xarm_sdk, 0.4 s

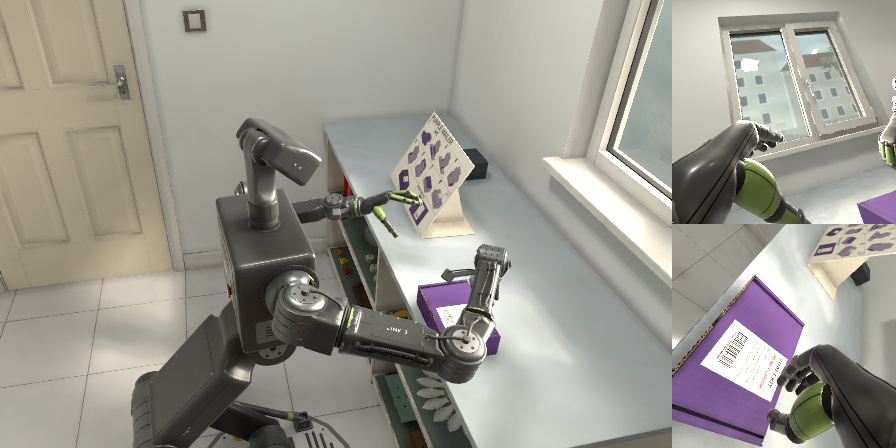R 562 -84 866, 17 -27 -95, 26 94 -22, 31, tips 15 24 124, 21 70 126, 4 70 125, -12 71 122, -28 73 109. L 480 251 951, 65 -63 -43, -54 1 -84, 96, tips 15 12 123, 22 -106 124, 4 -106 126, -12 -107 122, -28 -101 104. Base. Camera -153 -1044 1905, 25 79 -56, 95 -30 1
right.set_servo_cartesian([562.1, -84.0, 865.5, -167.1, 13.2, 167.7])
right.set_gripper_position(272)
right.move_thumb(15.1, 23.9, 123.9)
right.move_index(20.7, 69.6, 125.5)
right.move_middle(4.1, 69.7, 124.8)
right.move_ring(-12.0, 70.6, 121.7)
right.move_little(-27.5, 72.8, 109.3)
left.set_servo_cartesian([480.0, 250.6, 950.9, -116.8, -19.4, -124.2])
left.set_gripper_position(850)
left.move_thumb(14.6, 11.9, 123.1)
left.move_index(21.5, -105.9, 124.2)
left.move_middle(3.9, -106.3, 125.6)
left.move_ring(-12.4, -107.4, 121.9)
left.move_little(-27.5, -101.0, 104.0)
base.move(0.0, 0.0, 0.0)

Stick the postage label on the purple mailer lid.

right.set_servo_cartesian([568.6, -73.3, 843.7, -167.3, 13.4, 167.6])
right.set_gripper_position(274)
right.move_thumb(15.2, 23.8, 123.9)
right.move_index(20.8, 69.6, 125.5)
right.move_little(-27.5, 72.7, 109.3)
left.set_servo_cartesian([479.2, 250.4, 951.2, -116.8, -19.4, -124.2])
left.move_thumb(14.6, 12.0, 123.3)
left.move_index(21.5, -105.8, 124.3)
left.move_middle(3.9, -106.5, 125.5)
left.move_ring(-12.4, -107.3, 121.9)
left.move_little(-28.4, -104.2, 102.0)
base.move(0.0, -0.2, 0.0)
